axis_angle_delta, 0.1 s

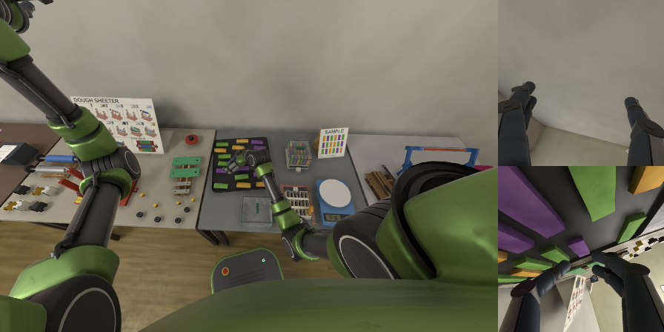R 586 -22 50, 17 73 -67, -89 40 22, 31, tips 0 -24 146, 12 24 147, -12 23 147. L 714 346 728, 94 17 28, 26 16 -95, 126, tips 0 75 145, 12 -74 147, -12 -74 147. Base. Head -14 57. Camera 103 -16 781, 53 -13 -84, -24 -97 0

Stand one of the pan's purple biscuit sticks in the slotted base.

right position: 0.0 0.0 -1.7; rotation: 0.01 0.09 1.00 0.5; gripper: 3.1; thumb: 0.0 0.0 0.0; index: 0.0 0.0 0.0; middle: 0.0 0.0 0.0
left position: 0.0 0.0 0.0
base: 0.0 0.0 0.0
head: 0.2 0.0
